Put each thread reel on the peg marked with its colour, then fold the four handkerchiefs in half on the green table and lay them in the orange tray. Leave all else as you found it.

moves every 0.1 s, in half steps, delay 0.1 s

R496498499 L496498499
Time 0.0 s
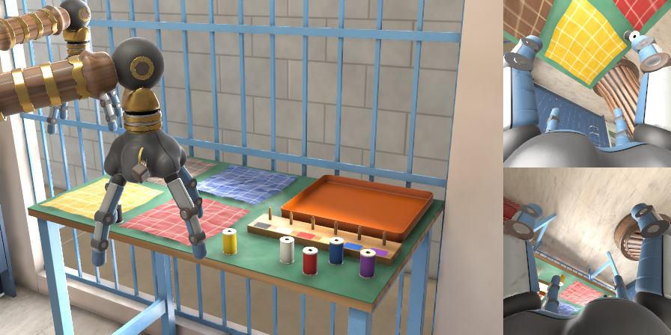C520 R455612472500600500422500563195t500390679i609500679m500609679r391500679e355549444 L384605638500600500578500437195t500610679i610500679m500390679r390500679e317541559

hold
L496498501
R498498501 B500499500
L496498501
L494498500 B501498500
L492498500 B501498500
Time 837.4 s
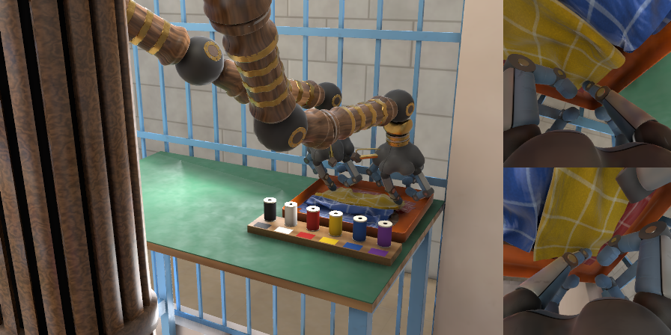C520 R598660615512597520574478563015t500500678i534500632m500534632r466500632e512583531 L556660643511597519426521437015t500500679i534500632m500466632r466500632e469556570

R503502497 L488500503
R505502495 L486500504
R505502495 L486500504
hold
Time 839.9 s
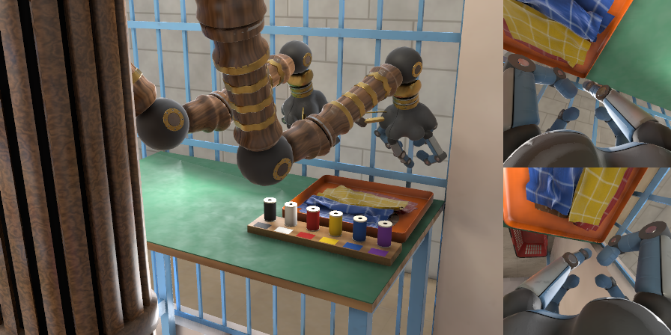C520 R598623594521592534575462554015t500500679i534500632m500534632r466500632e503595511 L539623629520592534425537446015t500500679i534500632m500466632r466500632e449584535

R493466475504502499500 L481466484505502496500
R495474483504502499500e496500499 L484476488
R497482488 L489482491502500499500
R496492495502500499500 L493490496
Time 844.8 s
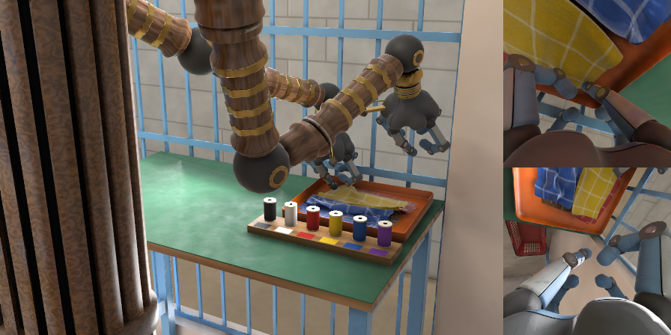C520 R597616588523590538575459552015t500500679i534500632m500534632r466500632e502596509 L558661646512597520426522437012t500498677i534500632m500466632r466500632e470547581

Le498474530
Lt500504502
L491496496
hold
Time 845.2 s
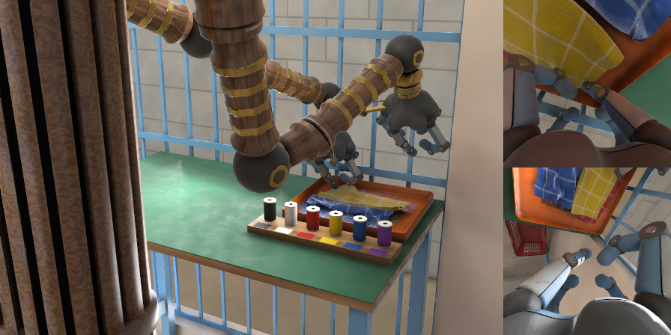C520 R597616588523590538575459552015t500500679i534500632m500534632r466500632e502596509 L559661647512597520426523437014t500500679i534500632m500466632r466500632e470543584

Lt500504502
hold
L492492494e502516483
L495484495e503530464
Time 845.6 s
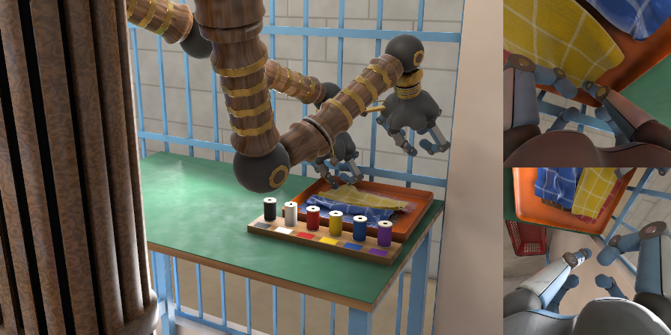C520 R597616588523590538575459552015t500500679i534500632m500534632r466500632e502596509 L559660647512597520426523437016t500501679i534500632m500466632r466500632e471544583

L492476494e503538451
L490468492t500499499
L485464492502502499500t500497499
L481462493504502499500t500497499
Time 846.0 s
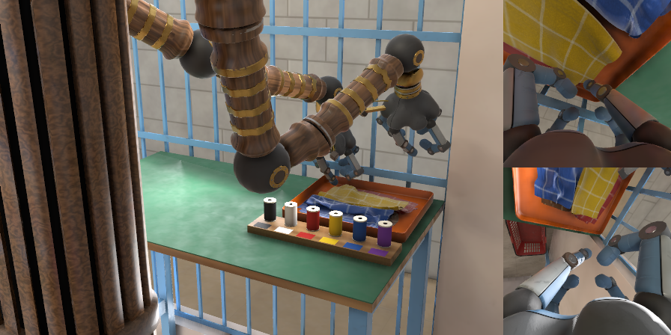C520 R597616588523590538575459552015t500500679i534500632m500534632r466500632e502596509 L558654646513597520425523438016t500502680i534500632m500466632r466500632e471555569

L473460491506502498500t500498499
L468456488506504498500
L466456489506504498500
L466456489506504498500
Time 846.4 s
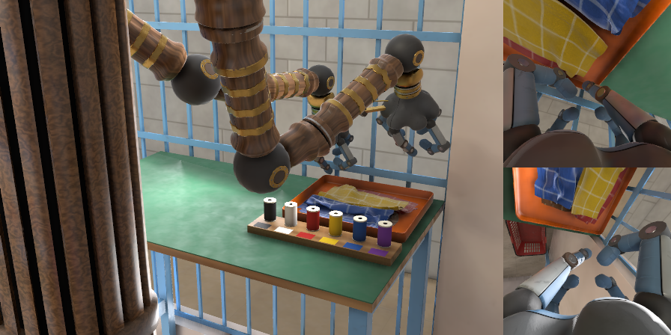C520 R597616588523590538575459552015t500500679i534500632m500534632r466500632e502596509 L552645644515596524424527441014t500500679i534500632m500466632r466500632e467566554

L466458489504504501500
L468458490504504501500
L475466492504502499500
L481476493504502499500
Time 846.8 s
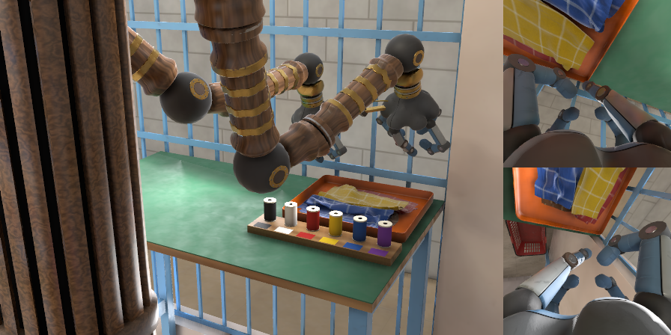C520 R597616588523590538575459552015t500500679i534500632m500534632r466500632e502596509 L546636642517595527423530444014t500500679i534500632m500466632r466500632e462573547

L489488497
hold
hold
L498498499
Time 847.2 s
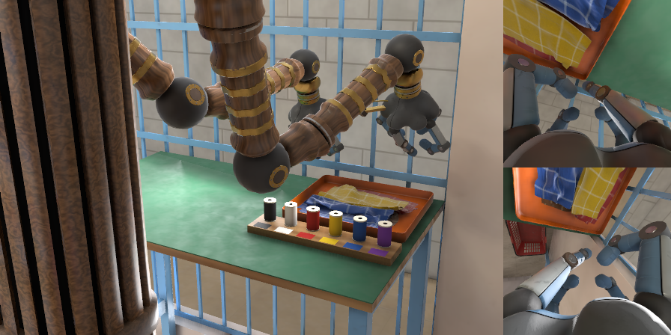C520 R597616588523590538575459552015t500500679i534500632m500534632r466500632e502596509 L545635642517595528422530445014t500500679i534500632m500466632r466500632e461574546

L498498499
L502506501499500498500
L507516504497498497500
L513526509495498497500
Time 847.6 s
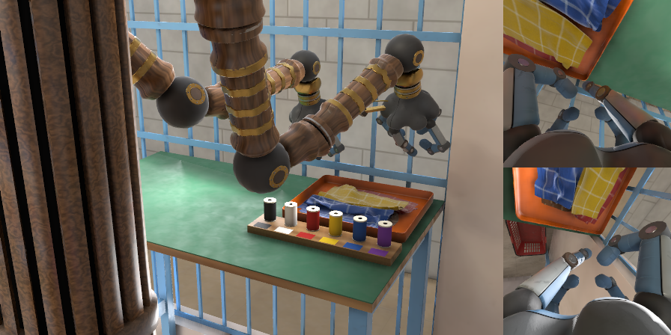C520 R597616588523590538575459552015t500500679i534500632m500534632r466500632e502596509 L546638643518595526423530443014t500500679i534500632m500466632r466500632e462573547

L520530511496498495500
L522534513496498493500
L520536511496498493500e517476531
L520532511496498493500
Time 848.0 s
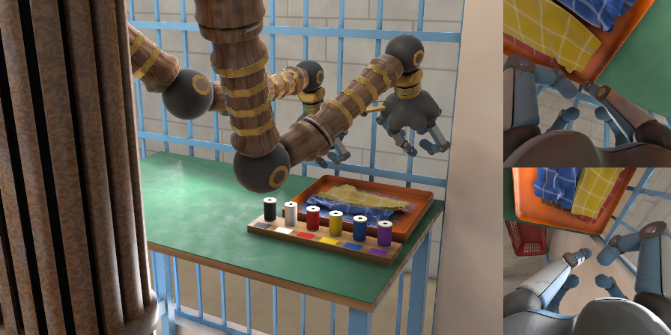C520 R597616588523590538575459552015t500500679i534500632m500534632r466500632e502596509 L551645645521595524425531441014t500500679i534500632m500466632r466500632e465569553

L521532509496498493500
L517532510496498493500
L513528509496500495500
L508524506496502495500
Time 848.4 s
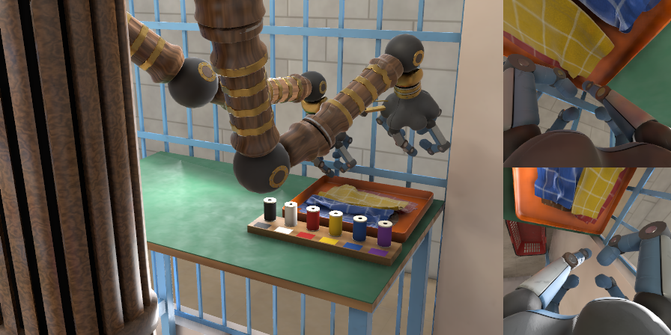C520 R597616588523590538575459552015t500500679i534500632m500534632r466500632e502596509 L556653647524595521427532440014t500500679i534500632m500466632r466500632e466564560

L504520505496502495500
L501520502
L500516500
L498510499499500498500
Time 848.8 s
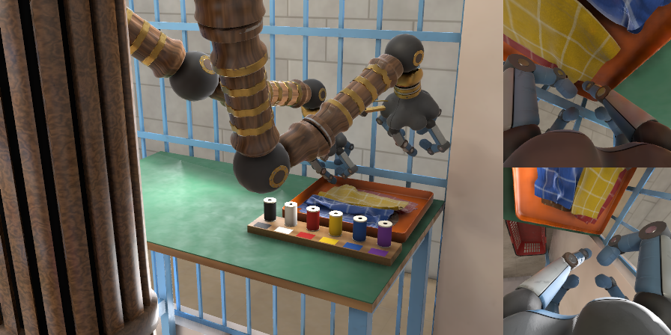C520 R597616588523590538575459552015t500500679i534500632m500534632r466500632e502596509 L557658648526595519427532440014t500500679i534500632m500466632r466500632e466562564

L496506499
L496508499
L496508499
L498504499
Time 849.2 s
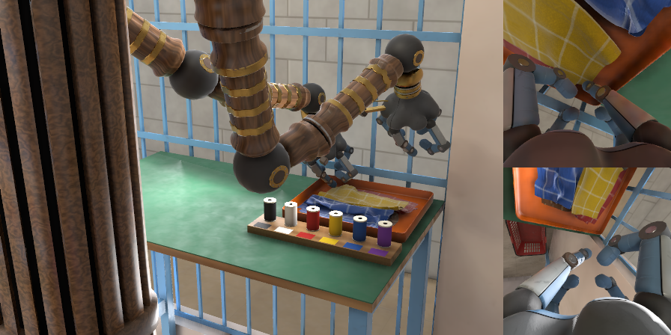C520 R597616588523590538575459552015t500500679i534500632m500534632r466500632e502596509 L557660648527595519427532439014t500500679i534500632m500466632r466500632e466562566

L497502497
L497500497
L499498498
L501496498
